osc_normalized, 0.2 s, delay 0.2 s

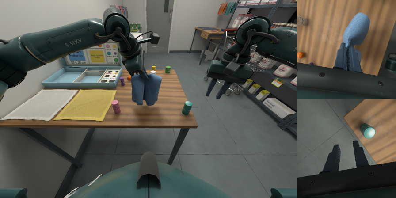R 419 -259 160, -2 5 -100, 41 91 4, 28. L 499 16 196, 33 -33 -88, -94 0 -35, 5. Base. Head 0 42. Camera 111 0 409, 75 0 -67, 0 -100 0

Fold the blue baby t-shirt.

[0.000, 0.000, 0.000, 0.000, 0.000, 0.000, 0.49, 0.000, 0.000, 0.000, 0.000, 0.000, 0.000, 1.00, 0.289, -0.005, 0.003, 0.000, 0.000]
